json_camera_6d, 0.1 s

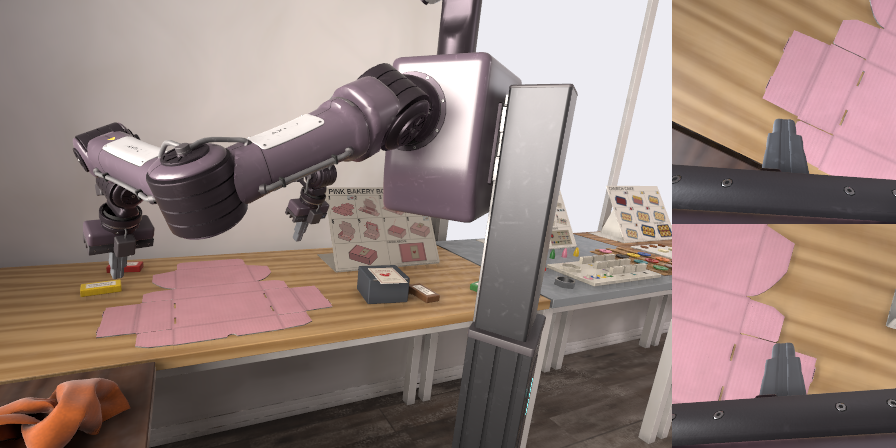R -110 35 1113, -34 79 51, 74 -12 67, 0. L -443 96 784, -33 79 51, 74 -12 67, 0. Base. Camera 1261, 6 -97 -23
{"right": {"position": [-0.110, 0.035, 1.113], "rotation": [-0.586, -0.601, 0.543, 0.737, -0.118, 0.666], "gripper": 0.000}, "left": {"position": [-0.443, 0.096, 0.784], "rotation": [-0.589, -0.597, 0.544, 0.735, -0.117, 0.668], "gripper": 0.000}, "base": [0.000, 0.000, 0.000]}

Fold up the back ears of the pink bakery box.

{"right": {"position": [-0.111, 0.051, 1.116], "rotation": [-0.586, -0.602, 0.543, 0.737, -0.116, 0.666], "gripper": 0.000}, "left": {"position": [-0.444, 0.111, 0.787], "rotation": [-0.589, -0.597, 0.544, 0.735, -0.117, 0.668], "gripper": 0.000}, "base": [0.000, 0.000, 0.000]}
